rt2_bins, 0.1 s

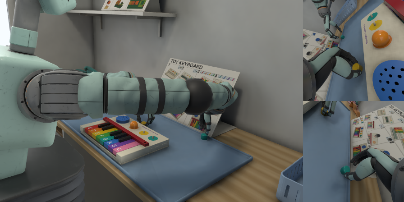R 684 -178 49, 0 0 -100, 49 87 0, 34, tips 13 16 104, 18 62 105, 3 63 105. L 554 52 28, 0 0 -100, -51 86 0, 20, tips 12 -22 104, 19 -53 105, 3 -54 105. Base. Camera -96 -758 474, 61 72 -32, 77 -64 4

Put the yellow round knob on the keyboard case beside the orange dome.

0 128 128 128 128 128 128 149 128 128 128 128 128 128 128 128 128 128 128 138 128 128 128 240 128 128 128 128 128 128 128 128 128 128 128 128
